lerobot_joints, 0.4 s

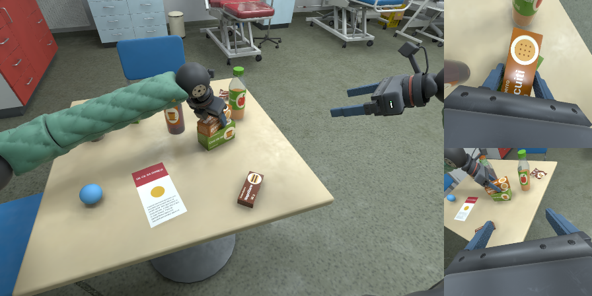R joints -8 46 43 138 -95 82 -8, 524 -476 239, 72 46 -53, 54 -84 0, 110. L joints 74 17 -78 103 -119 77 34, 749 -198 90, 31 -36 -88, -76 -65 0, 59. Torso joints 533. Camera 139 -30 547, 70 -22 -68, -30 -95 0
{"right_j1.pos": -7.8, "right_j2.pos": 46.3, "right_j3.pos": 42.7, "right_j4.pos": 138.4, "right_j5.pos": -95.2, "right_j6.pos": 82.4, "right_j7.pos": -8.1, "right_grip.pos": 100, "left_j1.pos": 74.2, "left_j2.pos": 16.9, "left_j3.pos": -77.6, "left_j4.pos": 102.6, "left_j5.pos": -119.2, "left_j6.pos": 76.5, "left_j7.pos": 33.8, "left_grip.pos": 53, "t1.pos": 532.6}

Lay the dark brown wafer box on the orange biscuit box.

{"right_j1.pos": -7.8, "right_j2.pos": 46.3, "right_j3.pos": 42.7, "right_j4.pos": 138.4, "right_j5.pos": -95.2, "right_j6.pos": 82.4, "right_j7.pos": -8.1, "right_grip.pos": 100, "left_j1.pos": 74.4, "left_j2.pos": 17.0, "left_j3.pos": -77.4, "left_j4.pos": 102.9, "left_j5.pos": -118.9, "left_j6.pos": 76.8, "left_j7.pos": 34.0, "left_grip.pos": 69, "t1.pos": 532.7}
